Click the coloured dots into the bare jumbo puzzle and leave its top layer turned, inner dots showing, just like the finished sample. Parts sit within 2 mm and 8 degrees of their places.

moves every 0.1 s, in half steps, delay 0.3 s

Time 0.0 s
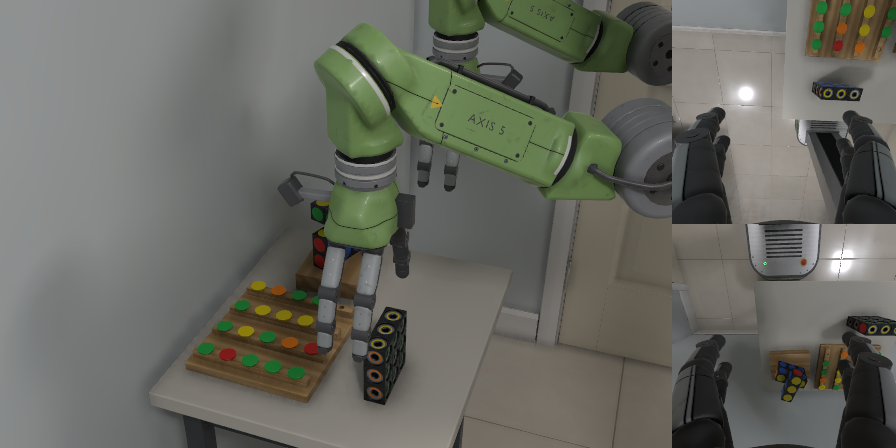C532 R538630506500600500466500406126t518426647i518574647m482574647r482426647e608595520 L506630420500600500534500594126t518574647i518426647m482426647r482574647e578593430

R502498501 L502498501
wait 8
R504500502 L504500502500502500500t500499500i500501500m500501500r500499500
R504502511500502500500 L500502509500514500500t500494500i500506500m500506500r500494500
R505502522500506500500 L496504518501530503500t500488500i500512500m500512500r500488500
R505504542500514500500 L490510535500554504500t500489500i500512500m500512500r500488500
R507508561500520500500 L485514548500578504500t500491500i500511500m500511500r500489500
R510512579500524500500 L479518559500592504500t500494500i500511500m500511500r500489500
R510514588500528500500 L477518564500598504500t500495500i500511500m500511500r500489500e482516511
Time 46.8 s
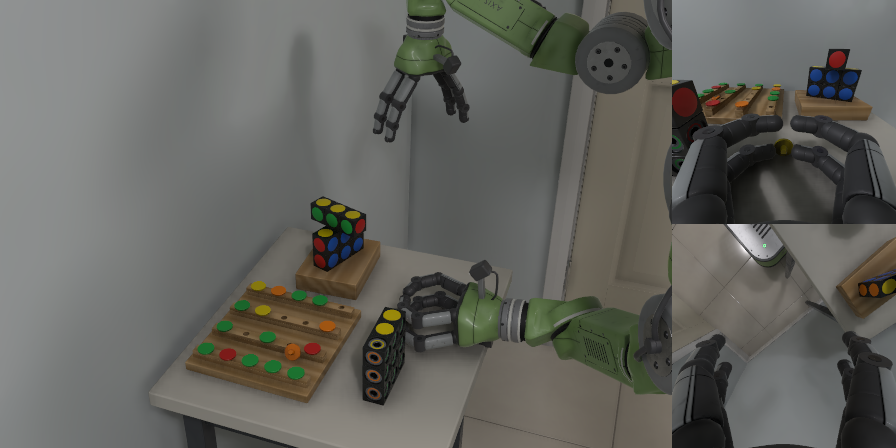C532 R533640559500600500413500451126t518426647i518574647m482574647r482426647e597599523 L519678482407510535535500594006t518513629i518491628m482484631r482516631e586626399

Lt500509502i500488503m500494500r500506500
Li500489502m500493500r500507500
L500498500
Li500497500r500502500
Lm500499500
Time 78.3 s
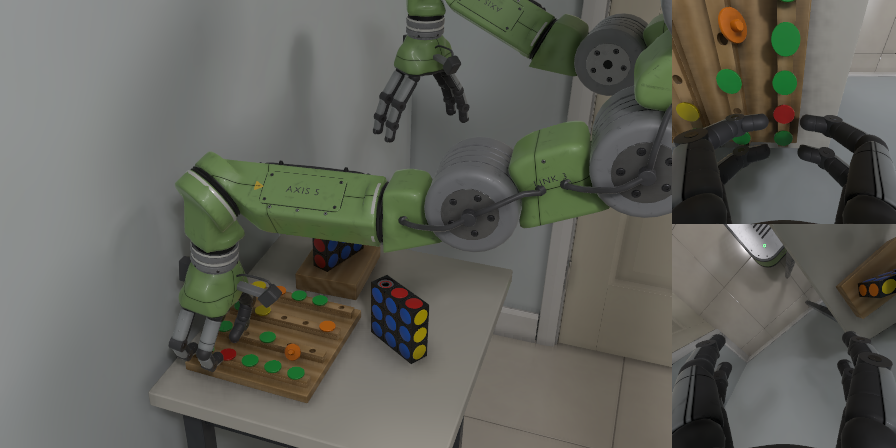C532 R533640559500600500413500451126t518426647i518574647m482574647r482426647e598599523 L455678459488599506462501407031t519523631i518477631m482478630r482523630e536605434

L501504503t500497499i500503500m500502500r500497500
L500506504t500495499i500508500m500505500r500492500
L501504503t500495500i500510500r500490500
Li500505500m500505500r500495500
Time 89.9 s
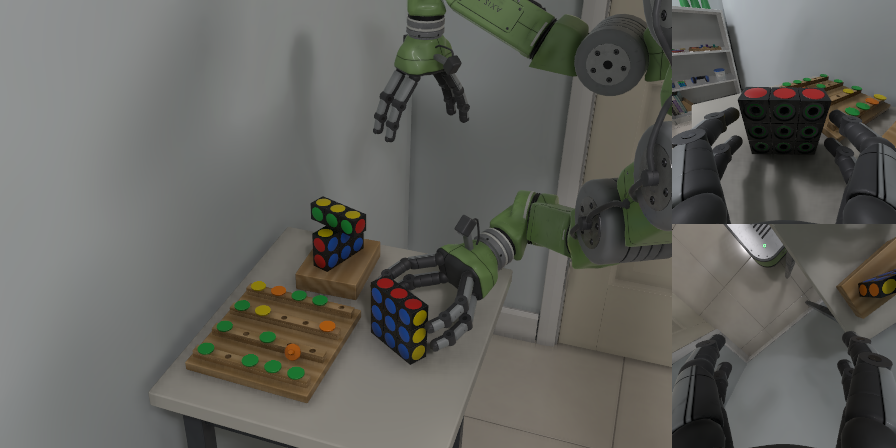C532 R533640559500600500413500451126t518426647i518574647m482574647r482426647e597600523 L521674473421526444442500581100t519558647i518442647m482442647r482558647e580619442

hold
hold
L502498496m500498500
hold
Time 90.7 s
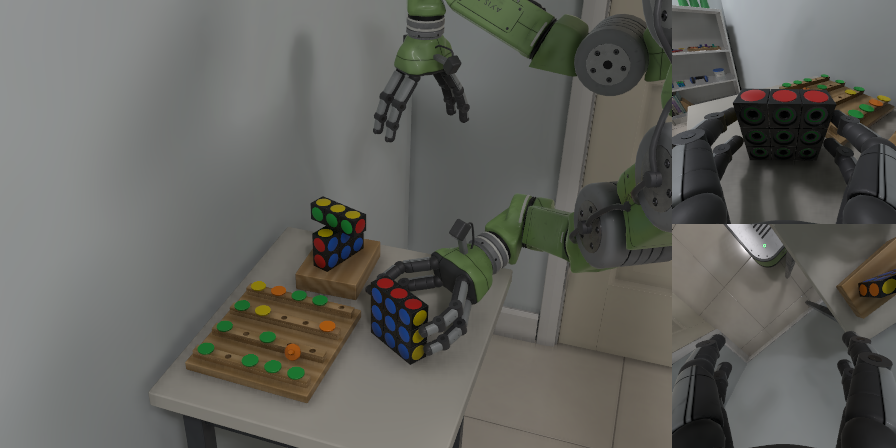C532 R533640559500600500413500451126t518426647i518574647m482574647r482426647e597600523 L520675472421526444442500582099t519558646i518443646m482442647r482557646e580619441

Li500505500m500505500
Lt500499500i500501500m500501500r500499500
L501492498502500501500t500502500i500501500m500501500r500498500
L501478498504498502500t500495500i500511500m500511500r500488500
L501462498516496503500t500487500i500521499m500521499r500478499
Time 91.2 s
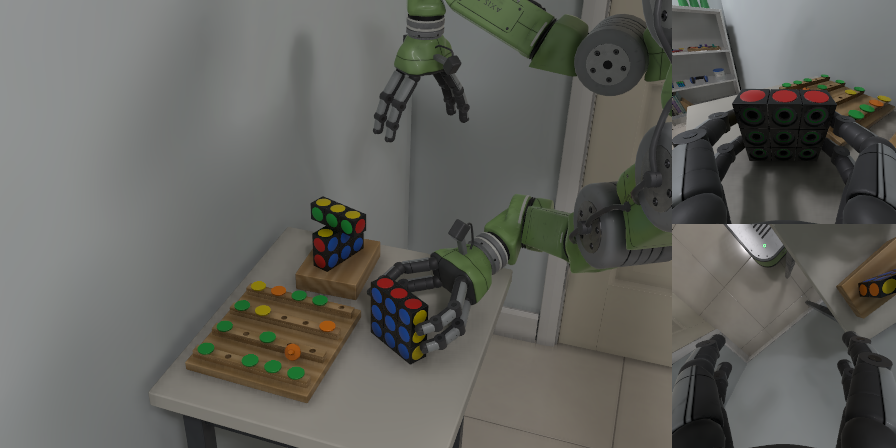C532 R533640559500600500413500451126t518426647i518574647m482574647r482426647e597600523 L519675472421526444442500582088t519552646i518448646m482449646r482552646e580619441

L501448498537492506500t500482500i500528498m500528498r500471498
L502450496557486511500i500526498
L500466496572478511500m500526498
L500484496578472512500t500485499i500525498m500525498r500473498
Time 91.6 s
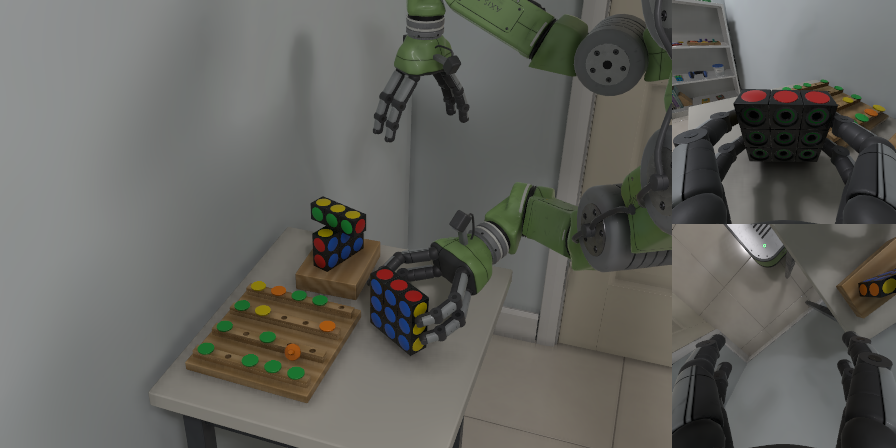C532 R533640560500600500413500451126t518426647i518574647m482574647r482426647e597600523 L519670472422529445441493580084t519551647i518450646m482450646r482551646e580619439

L499492497581468511500i500523499m500523499r500475499
L499494497579464510500t500487500i500521499m500521499r500477499
L497494497576460507500t500489500i500520499m500520499r500479499
L498494495573456503500i500519499m500519499r500480499
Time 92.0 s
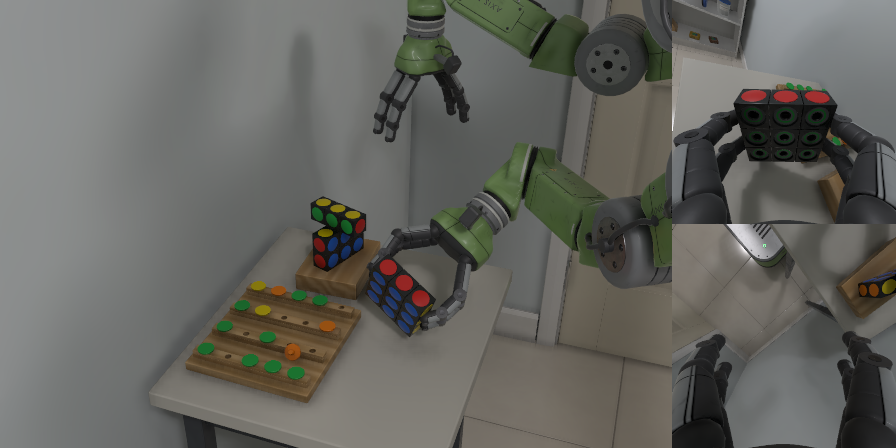C532 R533640559500600500413500451126t518426647i518574647m482574647r482426647e597600523 L520664471427550453432451554084t519550647i518451646m482451646r482550646e581617428

L500494496571452500500t500490500
L500496496570448497500i500518499r500481499
L497496497566446495500m500518499
L497496497563442492500
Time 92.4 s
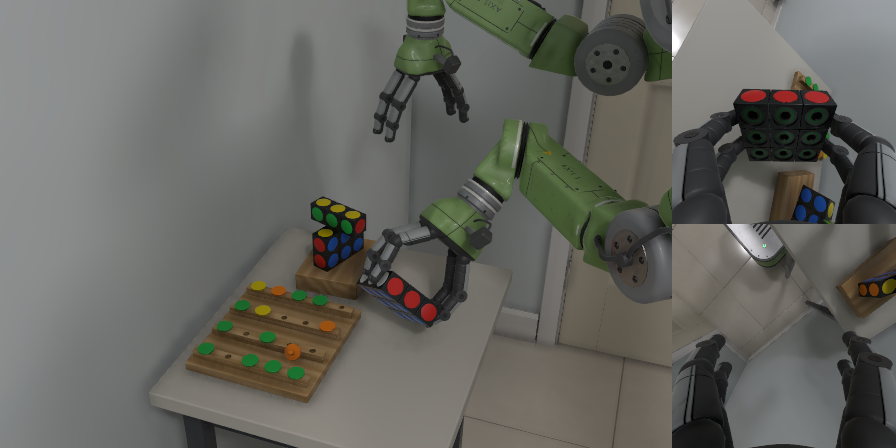C532 R533640559500600500413500451126t518426647i518574647m482574647r482426647e597600523 L519664471436569466427432498084t519550647i518450646m482450646r482550646e583615421

L498496495560440488500
L498502495559438487500
L497516497554436483500
L497536497549436481500
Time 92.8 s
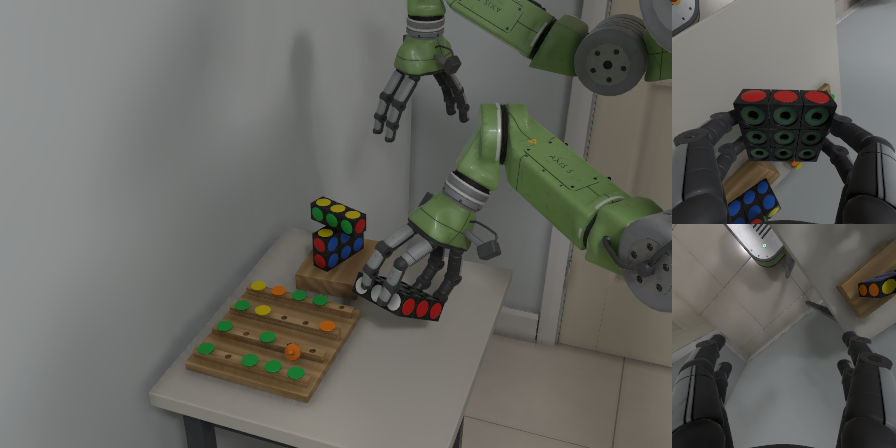C532 R533640559500600500413500451126t518426647i518574647m482574647r482426647e597600523 L519664471451585480438450440084t519550647i518450646m482450646r482550646e585613416

L497554497542440480500
L500560496533452482500
L501554498520470490500
L503542499509486495500
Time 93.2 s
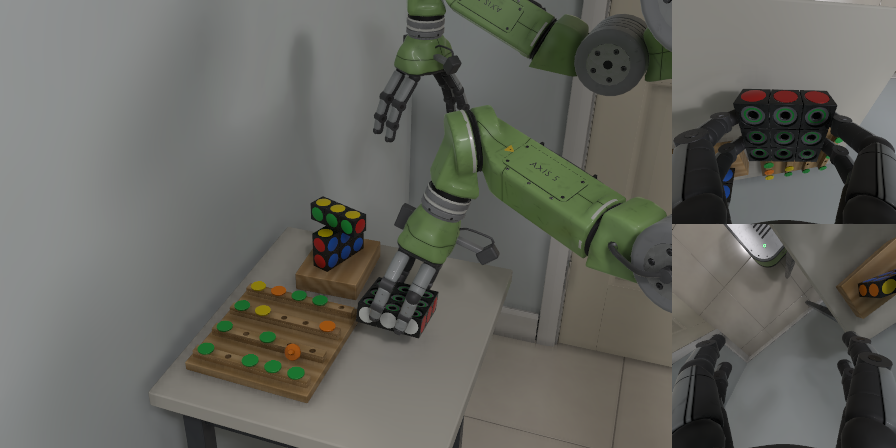C532 R533640559500600500413500451126t518426647i518574647m482574647r482426647e597600523 L518669471467594495471485405084t519550647i518450646m482450646r482550646e588612414

L503526499
L501514498
L501504498
hold
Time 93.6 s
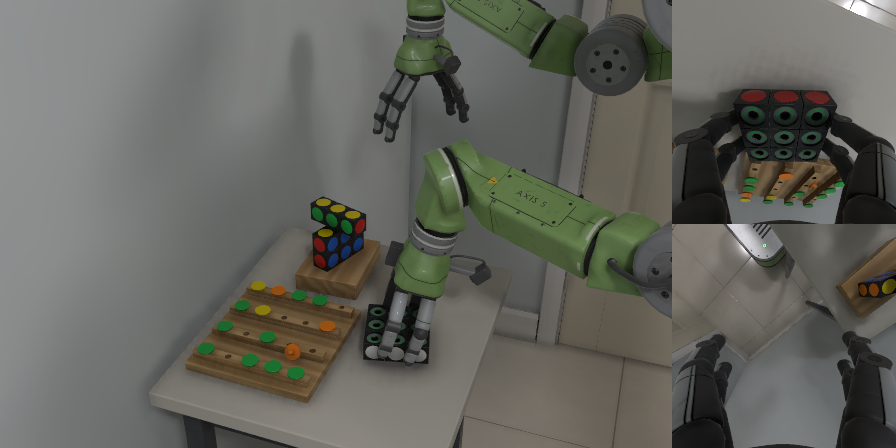C532 R533640559500600500413500451126t518426647i518574647m482574647r482426647e597600523 L518680471474597502490499400084t519550647i518450646m482450646r482550646e588614414

hold
L503502497503500499500t500492500i500513500m500514500r500486500
L503500497t500497500i500505500m500505500r500495500
Lt500501500i500499500m500499500r500501500
L501500498500500500500t500501500i500499500m500499500r500501500
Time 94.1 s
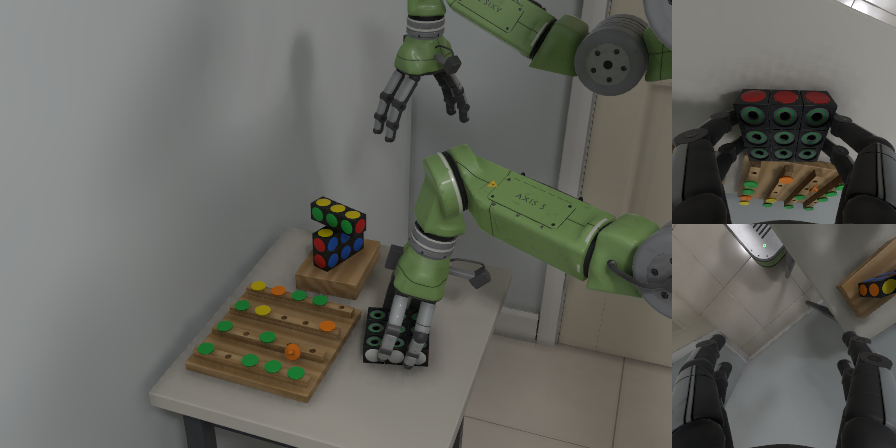C532 R533640559500600500413500451126t518426647i518574647m482574647r482426647e597600523 L518681471474597502490499401084t519550647i518450646m482450646r482550646e588615415

L503494499t500502500i500498500m500498500r500502500
L505486498t500502500i500498500m500498500r500502500
L508472497t500505500i500495500m500495500r500505500
L511462496t500506500i500493500m500493500r500506500
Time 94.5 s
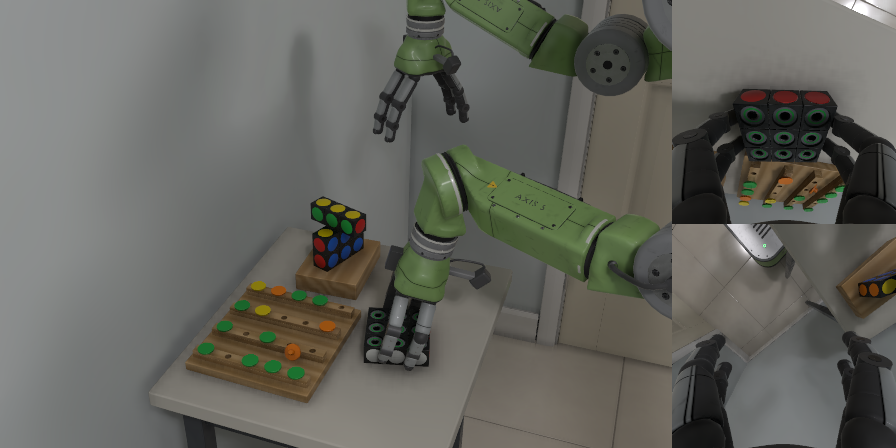C532 R533640559500600500413500451126t518426647i518574647m482574647r482426647e597600523 L518681471475597502490500400088t519552647i518448646m482448646r482552646e588615414

L512466499
L509474500i500497500m500497500
hold
hold
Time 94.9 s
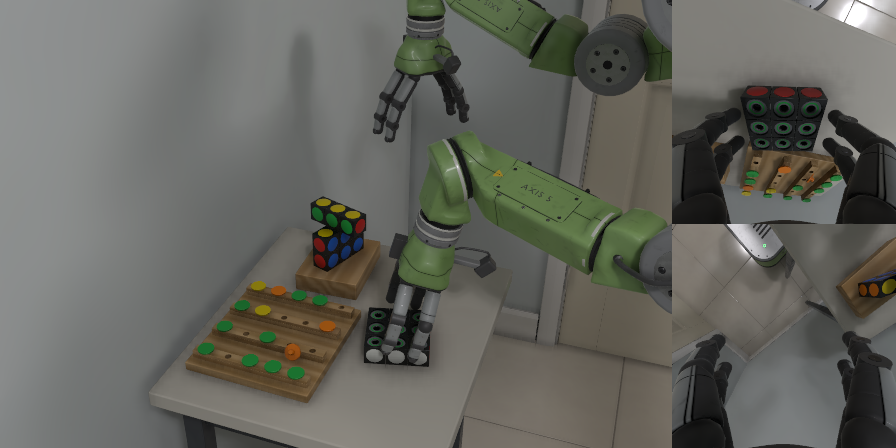C532 R533640559500600500413500451126t518426647i518574647m482574647r482426647e597600523 L520675470474597503490500400099t519558647i518443646m482443647r482557646e589613413

hold
L501498498
Lt500495500i500503500m500503500r500496500
L501494498t500490500i500509500m500509500r500491500
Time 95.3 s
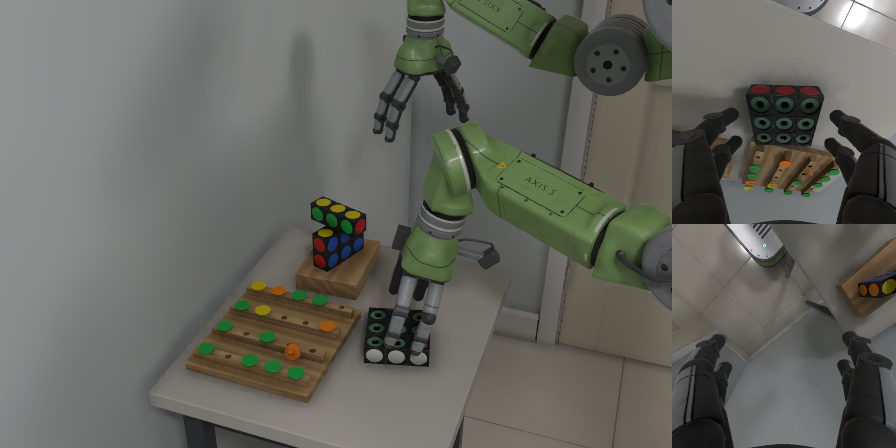C532 R533640559500600500413500451126t518426647i518574647m482574647r482426647e597600523 L521673471475597503490500400102t519559647i518441646m482441647r482559646e590612413

L499490497t500487500i500512500m500512500r500487500
L490490493500502500500t500491500i500512500m500512500r500487498
L479492488499504497500i500512494m500512494r500487492
L467494485499506497500t500497500i500512489m500512489r500487486
L462496482499508497500t500496497i500513485m500513485r500488487
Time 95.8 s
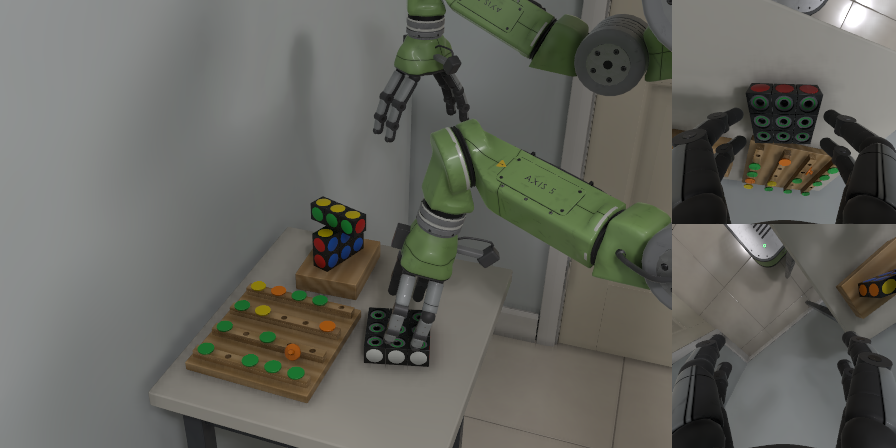C532 R533640559500600500413500451126t518426647i518574647m482574647r482426647e597600523 L520672470474597503490500400085t519550647i518448646m482448646r482551646e590612413

L461500480499508497500t500493493i500511490m500511490r500489492
L459500479499508497500t500492489i500511494m500511494r500490497
L459500479499508497500t500488487i500508498m500508498r500497499
L459500479499508497500t500490490r500496499
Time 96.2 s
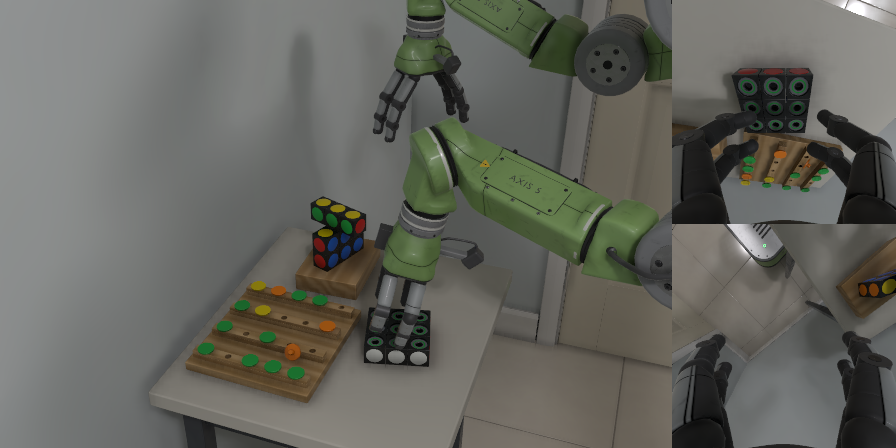C532 R533640559500600500413500451126t518426647i518574647m482574647r482426647e597600523 L514671467476597503486500401062t519544646i518465636m482465636r482533634e588612416

L458498481499508497500t500492495i500503500m500503500
L458498481499508497500t500495499
L459498479499508497500t500495500
L461500480499508497500t500506503i500503499m500503499r500498500
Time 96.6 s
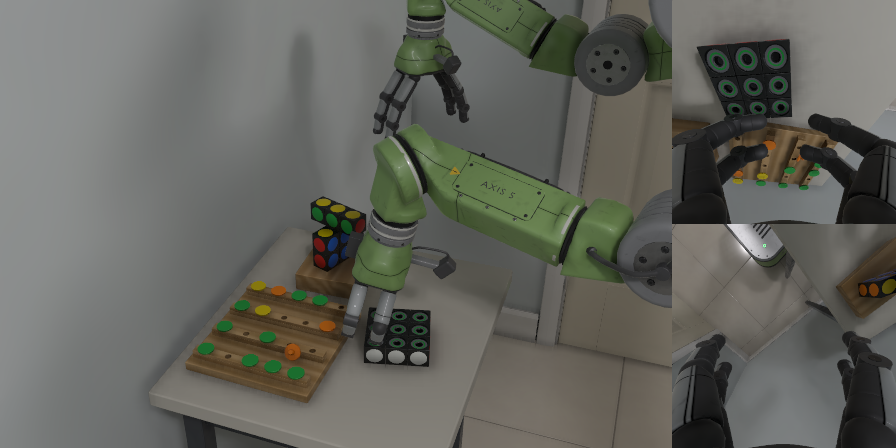C532 R533640559500600500413500451126t518426647i518574647m482574647r482426647e597600523 L505671463479598504480500402039t519530632i518476631m482476631r482526631e584613419

L461500480499508497500t500498500i500501500m500501500r500499500
L459498479499508497500t500497499i500499500m500499500
L459498479499508497500i500499500m500499500
L461500480499508497500
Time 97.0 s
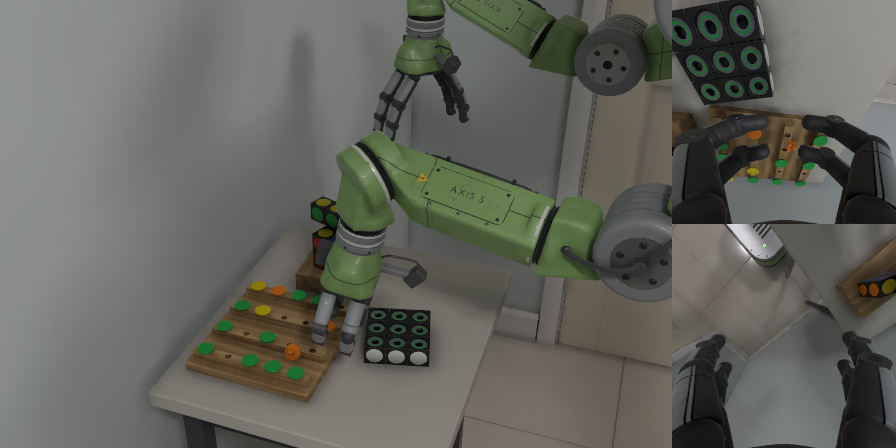C532 R533640559500600500413500451126t518426647i518574647m482574647r482426647e597600523 L497671459482598505474500403032t519526631i518477631m482477631r482523630e577613422

L461500480499508497500
L459500479498508499500
L464508483498506499500
L469518486499506497500
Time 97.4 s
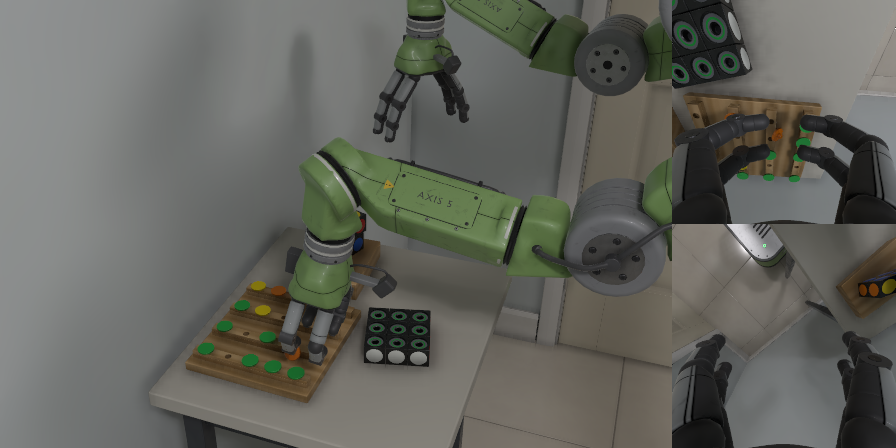C532 R533640559500600500413500451126t518426647i518574647m482574647r482426647e597600523 L488671454485599505468500405030t519523631i518477630m482477630r482523630e570613424

L481524489
L490526493
L499520497
L503512499
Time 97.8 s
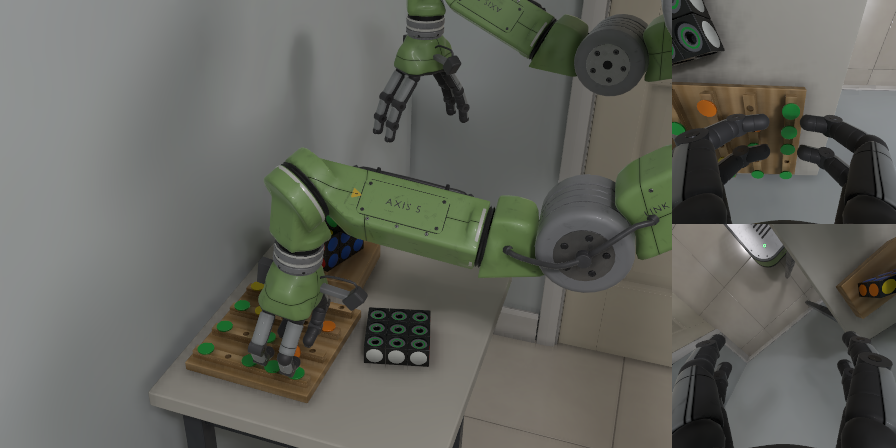C532 R533640559500600500413500451126t518426647i518574647m482574647r482426647e597600523 L480674451487599505463500407030t519523631i518477630m482477630r482523630e562612426

hold
hold
L500498500
hold
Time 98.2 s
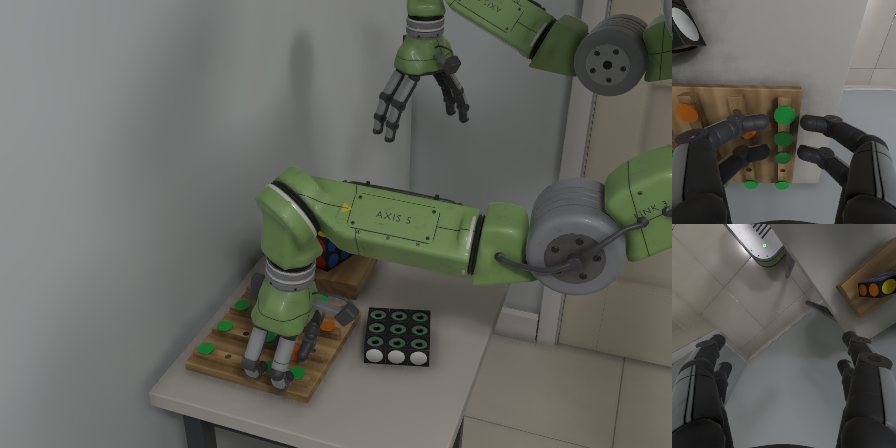C532 R533640559500600500413500451126t518426647i518574647m482574647r482426647e597600523 L479678450488599505463500407030t519523631i518477630m482477630r482523630e561613426

Lt500498500i500502500m500502500r500498500
L503504499t500492500i500505500m500505500r500492500
L502508501t500490500r500495500
Lt500497500i500505500m500505500r500495500
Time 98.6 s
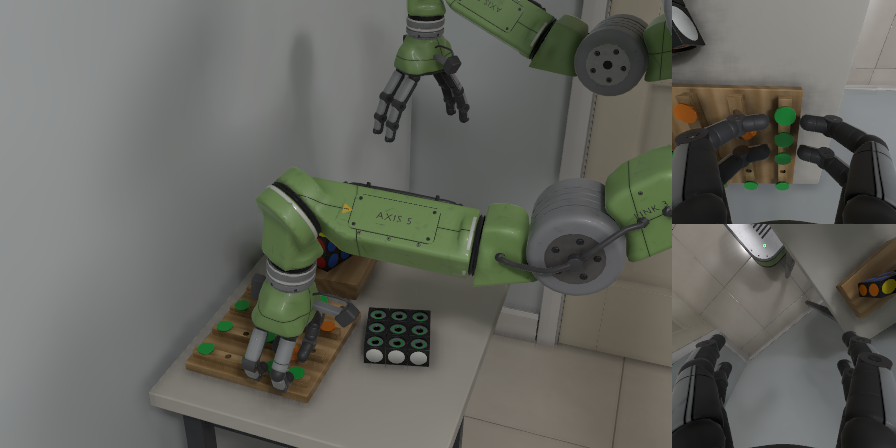C532 R533640559500600500413500451126t518426647i518574647m482574647r482426647e597600523 L479678450487599505463500407030t519523631i518477630m482477630r482523630e561614426

Lt500504500i500505500m500505500r500495500
L502502501i500505500m500505500
Lt500500499i500501499m500501499r500499499
Lt500496498i500503498m500503498r500498498e503510499
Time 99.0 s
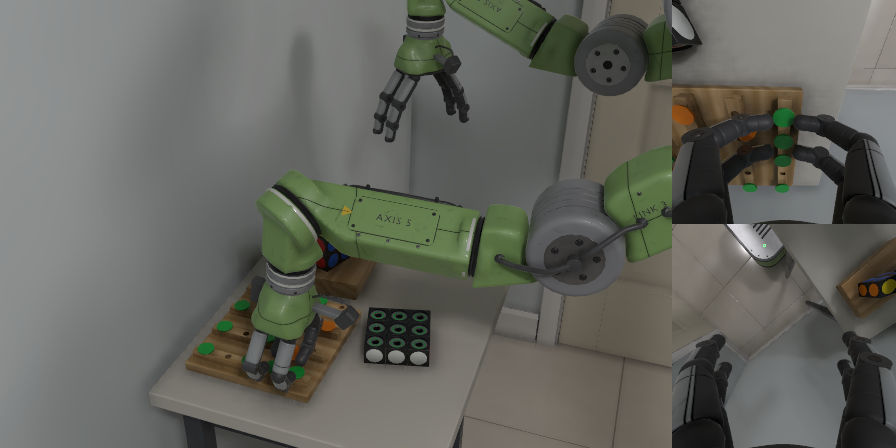C532 R533640559500600500413500451126t518426647i518574647m482574647r482426647e597600523 L479679450487599505463500407018t519516631i518482630m482482630r482517630e561614426

Lm500502498r500498498
Lt500496499i500505498m500504499r500496499
hold
Lt500496499i500506498
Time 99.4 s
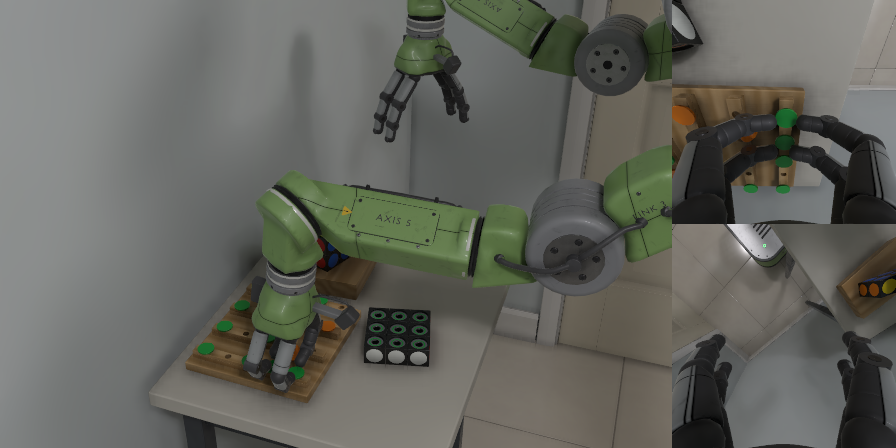C532 R533640559500600500413500451126t518426647i518574647m482574647r482426647e597600523 L479679450487599505463500407018t519519630i518485630m482486629r482514629e561614426

L503498499
L503484499
L503468499
L509452504t500494498i500508497m500502499r500498499
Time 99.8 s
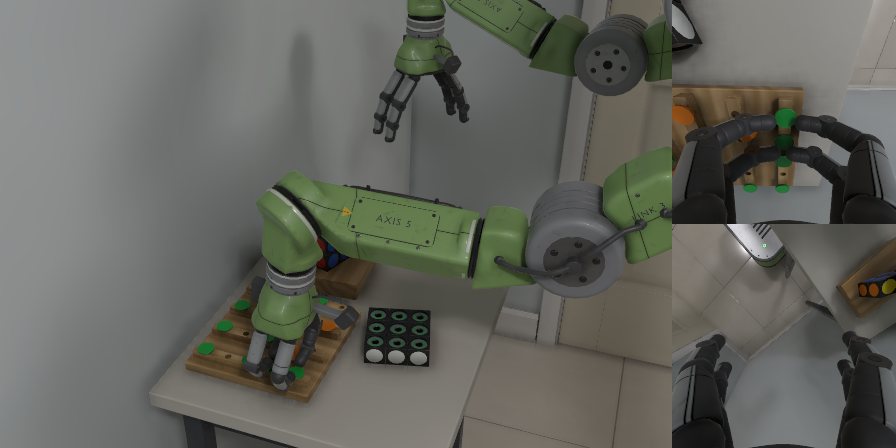C532 R533640559500600500413500451126t518426647i518574647m482574647r482426647e597600523 L479679450487599505463500407017t519518630i518484630m482489628r482510628e561614426

L523450506t500495499i500507498m500501500r500499500
L549464514i500506498
L571484522t500495498i500507497
L590496528t500495497m500501500r500499500
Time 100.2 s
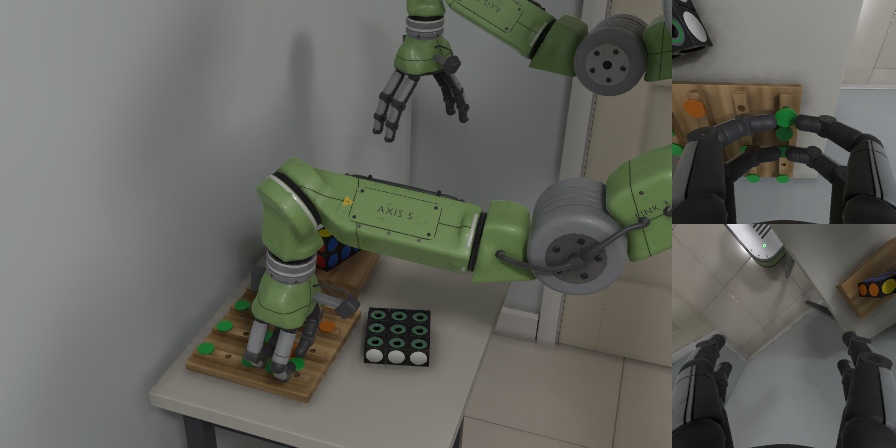C532 R532640559500600500413500451126t518426647i518574647m482574647r482426647e597600523 L479674450487599505463500407017t519517631i518485630m482490628r482509628e562613426

Re497498501 L598498532e569508479
L600500531
L598502532i500506497m500499500r500501500
L592506529t500496498m500498501r500502501
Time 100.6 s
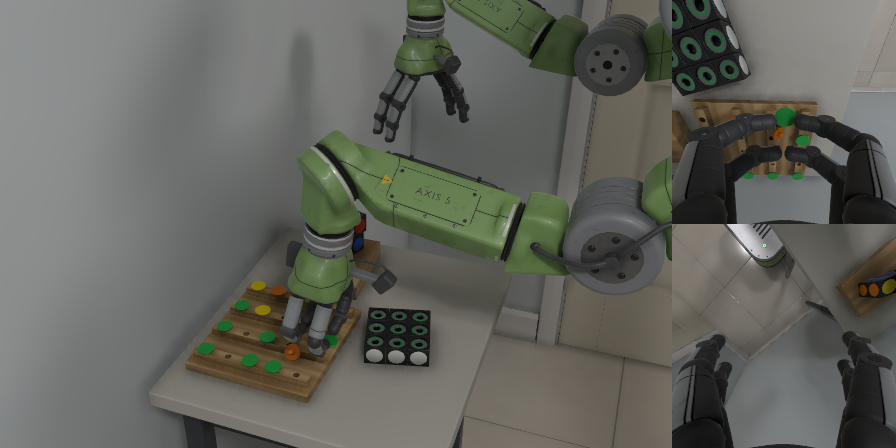C532 R533640559500600500413500451126t518426647i518574647m482574647r482426647e597600523 L492669455487599505463500407016t519517632i518485631m482491628r482509628e573613424

L581512524i500505498
L554520516t500497498
L529526509
L512522503
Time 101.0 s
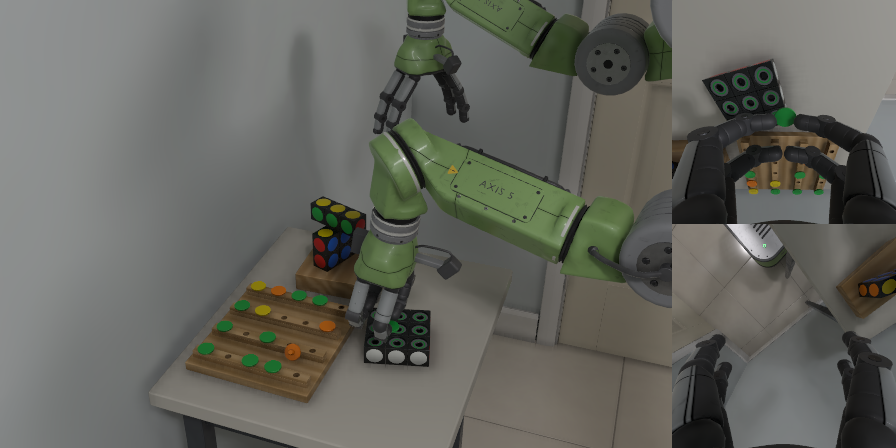C532 R533640559500600500413500451126t518426647i518574647m482574647r482426647e597599523 L512669462487599505463499407016t519517631i518485631m482491628r482509628e586613418

L504514500
hold
hold
hold
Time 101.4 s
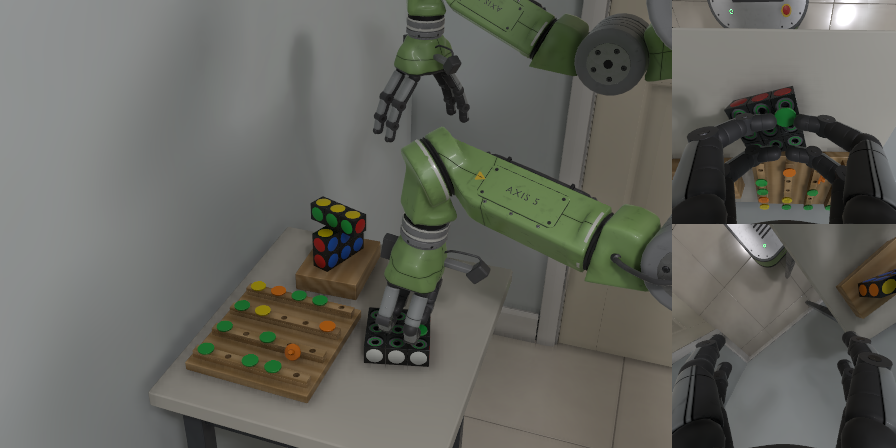C532 R533640559500600500413500451126t518426647i518574647m482574647r482426647e597599523 L520674465487599505463500407016t519517631i518485631m482490629r482510629e589613415

L503502499
L503508499
L501514498
L501516498
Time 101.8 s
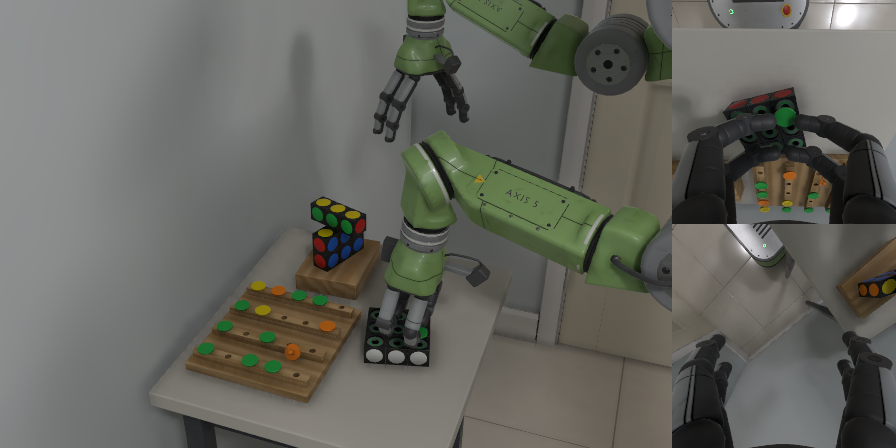C532 R533640559500600500413500451126t518426647i518574647m482574647r482426647e597599523 L520674465487599505463500407016t519517631i518485631m482490629r482510629e589613415

L503514499
L503510499
L503506499
hold
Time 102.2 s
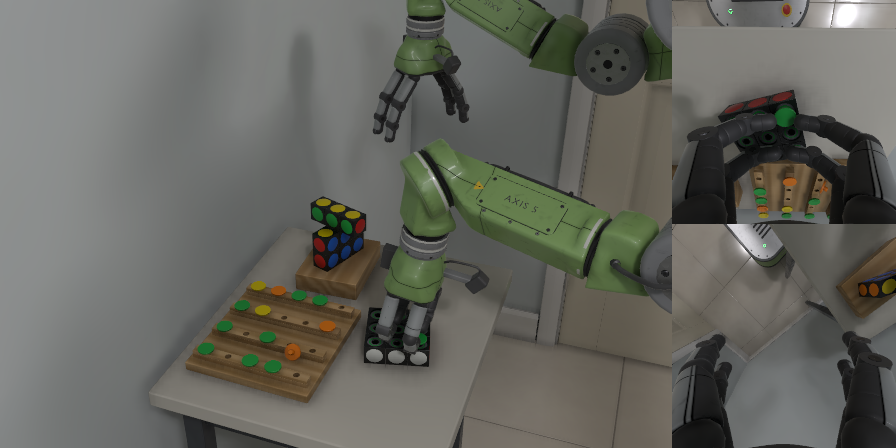C532 R533640559500600500413500451126t518426647i518574647m482574647r482426647e597599523 L520677465487599505463500407016t519517631i518485631m482490629r482510629e589614415

hold
Lt500498499i500504498
L501502498t500499499i500501499
Lt500501500i500499500
Lt500502500m500498500r500502500
Lt500503500i500498500m500497500r500503500
Lt500504500i500496500m500496500r500504500
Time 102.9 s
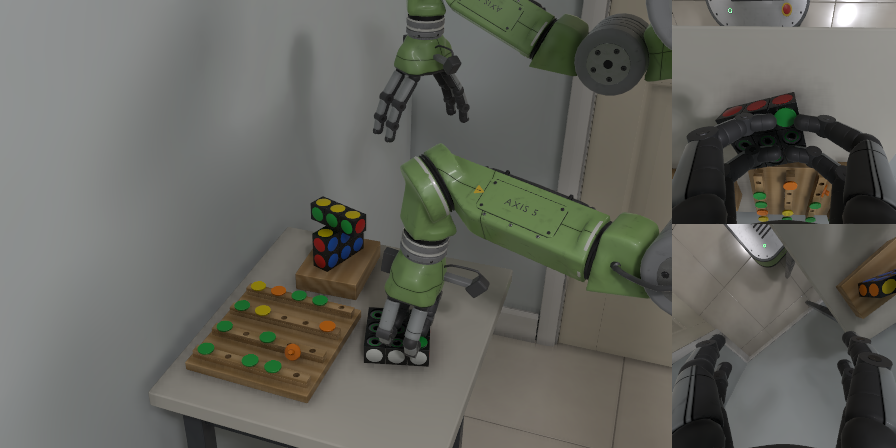C532 R533640559500600500413500451126t518426647i518574647m482574647r482426647e597599523 L520679465487599505463500407017t519517631i518484631m482490629r482510629e589615415

L502498501t500506501i500493501m500492501r500508501
L502496501t500508501i500490501m500491501r500510501
L502492505502500501500t500505500i500492500m500492501
L504490511504500500500t500500499r500505501
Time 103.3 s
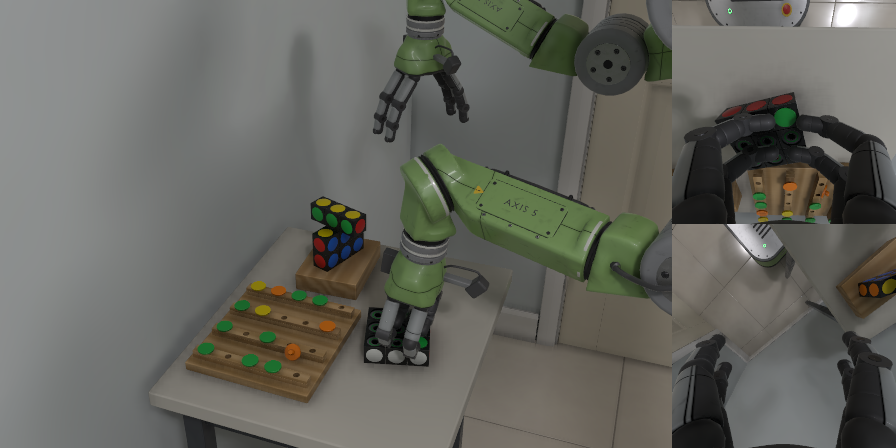C532 R533640559500600500413500451126t518426647i518574647m482574647r482426647e597599523 L520679465487599505463500407021t519520630i518483630m482487629r482513629e589615415

L508492517507500499500i500501500
L507496519508500497500t500498500
L505506513i500503500r500501500
L502516505t500499500
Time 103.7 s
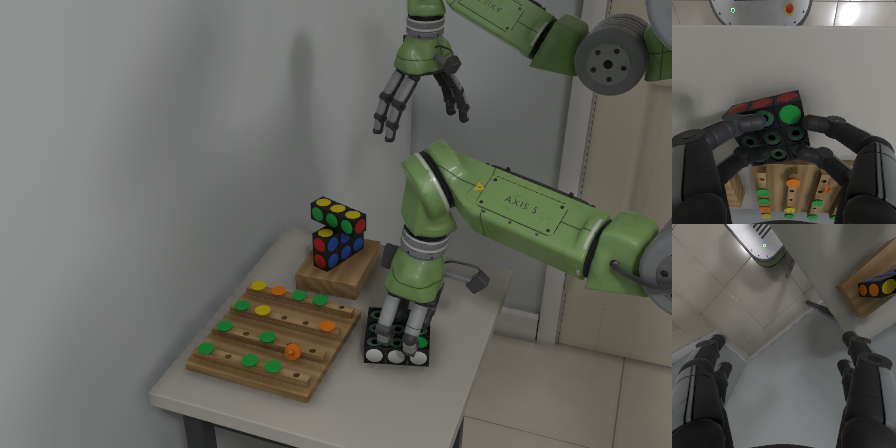C532 R533640559500600500413500451126t518426647i518574647m482574647r482426647e597599523 L520677466488599507463502407035t519525630i518474631m482478630r482522630e589614415

L502520501
L501518498t500500501
L503516499
L503516499t500501503
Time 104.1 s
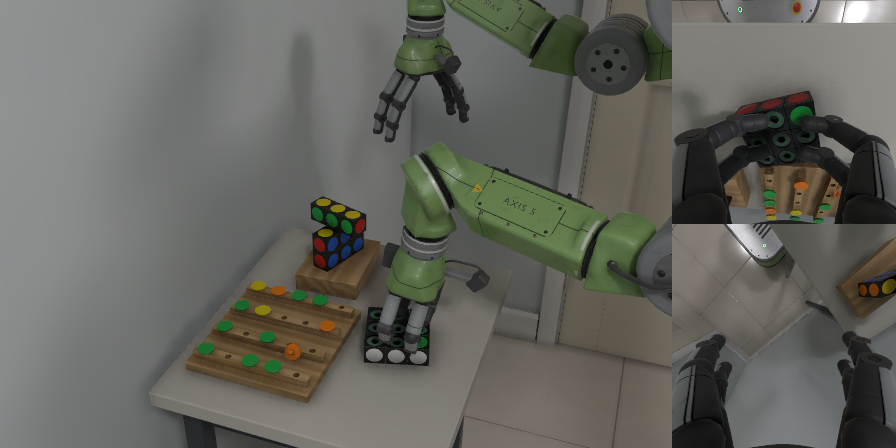C532 R533640559500600500413500451126t518426647i518574647m482574647r482426647e597599523 L521679469489599510463505407030t519523629i518477631m482477630r482523631e589615415

Lt500501504i500499501
Lt500501505
L503514499
L503506499t499502506i500499502
L503496499
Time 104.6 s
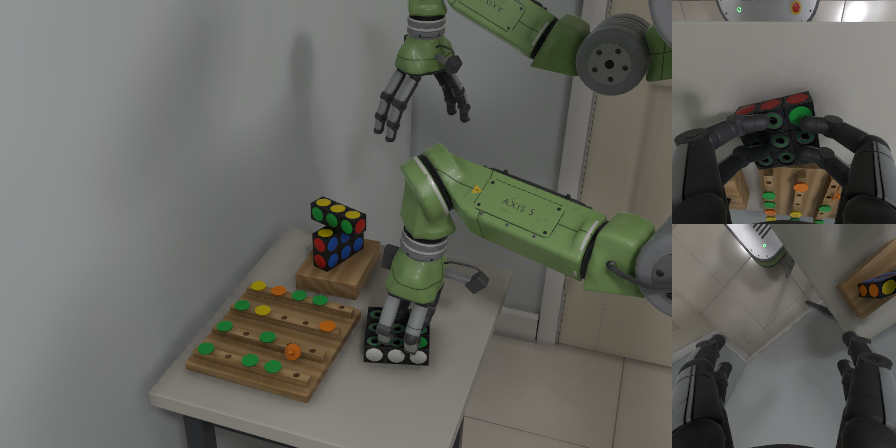C532 R533640559500600500413500451126t518426647i518574647m482574647r482426647e597600523 L521679469489599509463504407029t519522628i518478630m482477630r482523631e588615416

L498488499t499503505
L487482500i500500499
L462480500
L438484500t501500498
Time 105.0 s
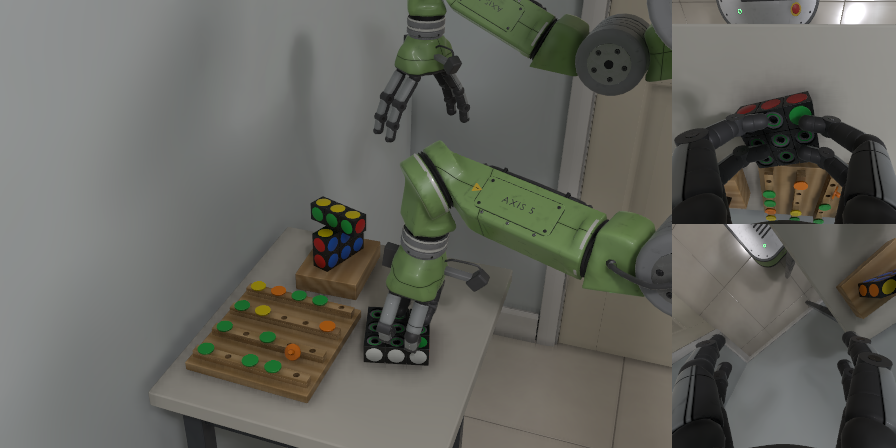C532 R533640559500600500413500451126t518426647i518574647m482574647r482426647e597600523 L521678469489599509463504407030t518522632i518476631m482477630r482523631e588615416

L417492499497500501500t501499497
L402498501
L395498502497500503500
L394498500
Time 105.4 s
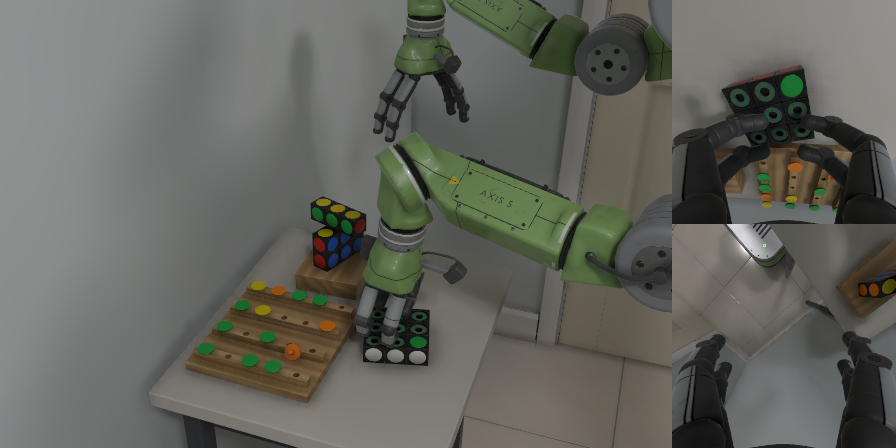C532 R533640559500600500413500451126t518426647i518574647m482574647r482426647e597599523 L511675469489599510463505407032t518524633i518477630m482477630r482523630e584614419

L396498501497500503500
L399498500
L405500500497500503500
L417502499
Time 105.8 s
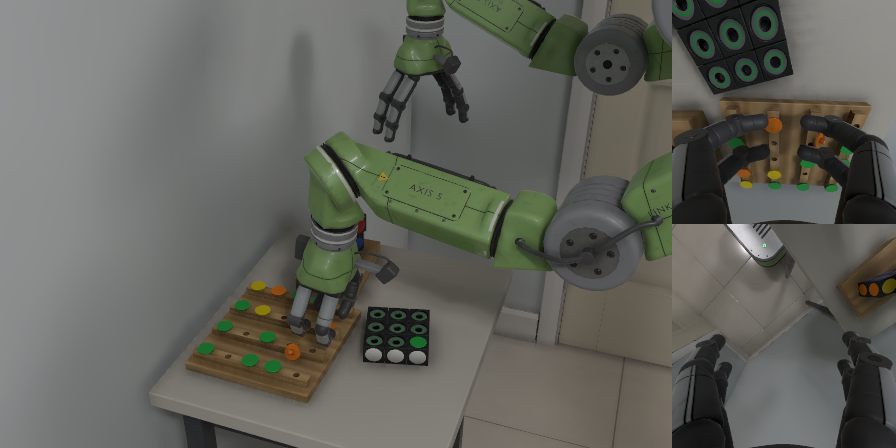C532 R532640559500600500413500451126t518426647i518574647m482574647r482426647e597599523 L489675469489599507463503407031t519523631i518477630m482477630r482523630e568614428

L445508501
L471512500
L491512500
L500506500
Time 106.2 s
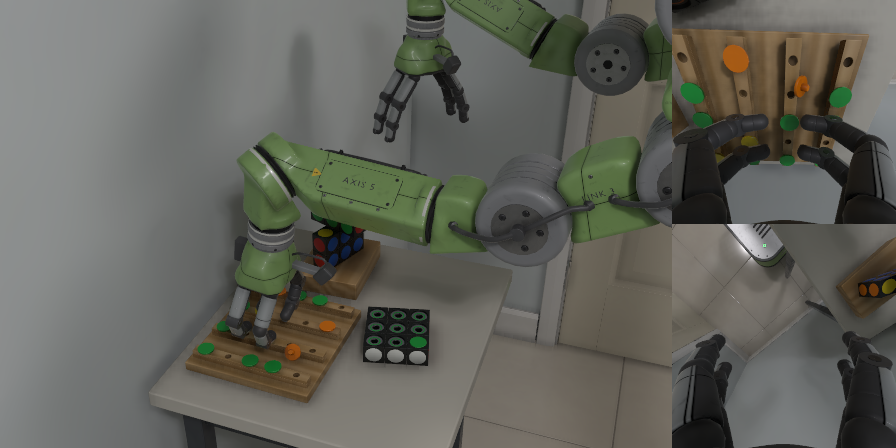C532 R533640559500600500413500451126t518426647i518574647m482574647r482426647e597599523 L470676468488599505463501407031t519523631i518477630m482477630r482523630e550610434

L503502499
L503500499499500502500
hold
hold
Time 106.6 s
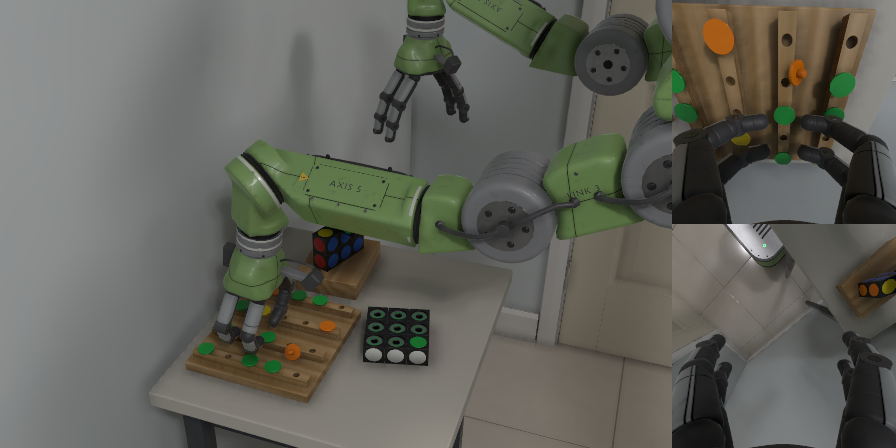C532 R533640559500600500413500451126t518426647i518574647m482574647r482426647e597599523 L468678468488599505463500407031t519523631i518477630m482477630r482523630e547610435

L502504501t500497499i500503500m500502500r500497500
L502508501t500491499i500508500m500505500r500495500
Lt500495499i500510500
Lt500497500i500505500m500505500r500495500
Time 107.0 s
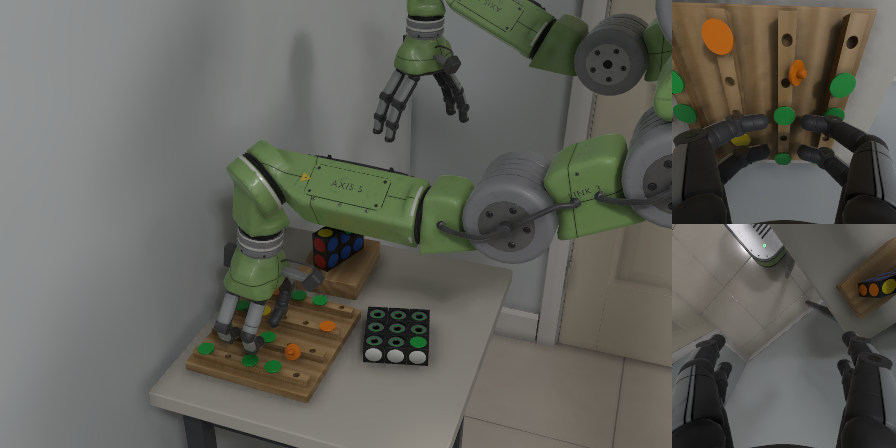C532 R533640559500600500413500451126t518426647i518574647m482574647r482426647e597599523 L468678468487599505463500407031t519523631i518477630m482477630r482523630e547610435

Lt500504500i500501500m500505500r500495500
L503500499t500503500i500499500m500505500r500495500
Lt500500499i500503498m500501499r500499499
Lt500495499i500508497m500504498r500496498
